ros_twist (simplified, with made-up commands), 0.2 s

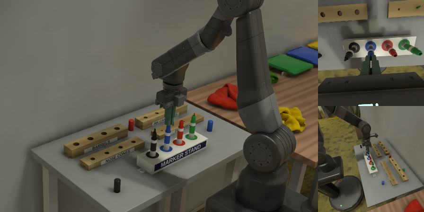R 465 -21 152, 0 0 -100, 1 -100 0, 4. Base. Camera -517 1135 960, 60 -67 -44, -72 -69 8

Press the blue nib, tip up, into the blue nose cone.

twist: {linear: {x: 0.001, y: 0.005, z: -0.020}, angular: {x: 0.00, y: 0.00, z: 0.00}}
gripper: {position: 0.022}
cmd_vel: {linear: {x: 0.000, y: 0.000}, angular: {z: 0.00}}
